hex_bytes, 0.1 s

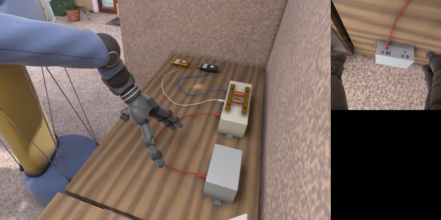R 14 540 503, 59 76 -26, 29 10 95, 152, tips 0 -92 176, 15 90 178, -15 90 178. Camera 707, 1 63 77, 100 -1 0

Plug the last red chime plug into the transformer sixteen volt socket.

done
